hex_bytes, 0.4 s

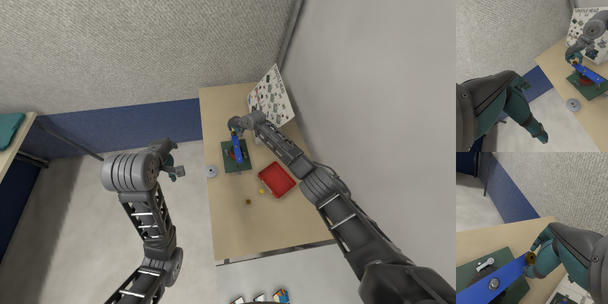R 34 714 487, 0 100 0, -65 0 76, 25, tips 15 19 124, 15 74 126, 6 43 74, -10 40 66. L -182 469 203, 0 100 0, 15 0 -99, 96, tips 15 12 123, 21 -106 124, 4 -106 125, -13 -107 122. Base. Head -9 63. Camera 848, 0 89 46, 100 0 0

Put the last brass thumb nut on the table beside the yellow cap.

7FF8057FC800800800D457F58468018017B2800800800800800800800800800800800800800000800800800800800800800800800800800800800800800800800
